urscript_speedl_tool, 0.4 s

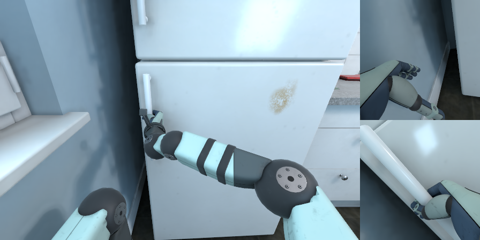R -133 227 547, -77 -4 64, 64 0 77, 0, tips 12 41 102, 17 40 104, 4 37 103, -11 38 102. L -196 691 323, 26 85 47, 70 17 -70, 81, tips 13 11 103, 18 -89 104, 4 -90 105, -10 -90 102. Base. Head 0 25. Camera 1132, 0 42 91, 100 0 0

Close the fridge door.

speedl(in_tool([0.000, 0.000, 0.000, 0.00, 0.00, 0.00]), a=5) # right
rq_move(255) # right
set_thumb([-0.014, 0.001, 0.000]) # right
set_index([0.000, 0.003, 0.002]) # right
set_middle([0.000, 0.000, 0.000]) # right
set_ring([0.001, -0.004, -0.002]) # right
speedl(in_tool([0.000, 0.000, 0.000, 0.00, 0.00, 0.00]), a=5) # left
rq_move(0) # left
set_thumb([0.000, 0.000, 0.000]) # left
set_index([0.000, 0.000, 0.000]) # left
set_middle([0.000, 0.000, 0.000]) # left
set_ring([0.000, 0.000, 0.000]) # left
set_base([0.012, 0.001, 0.001])
set_head([0.00, 0.00])
